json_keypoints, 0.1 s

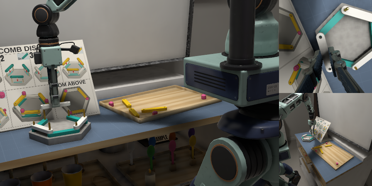R 494 413 95, 0 0 -100, -99 12 0, 17. Base. Camera -672 683 416, 86 -43 -26, -46 -89 -4
{"arm": {"points": [493.5, 413.2, 214.8, 512.1, 411.1, 94.9, 475.4, 415.4, 94.8]}, "base": [0.0, 0.0, 0.000]}

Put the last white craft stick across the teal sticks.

{"arm": {"points": [493.4, 413.2, 208.8, 503.7, 412.1, 88.9, 483.8, 414.4, 88.8]}}
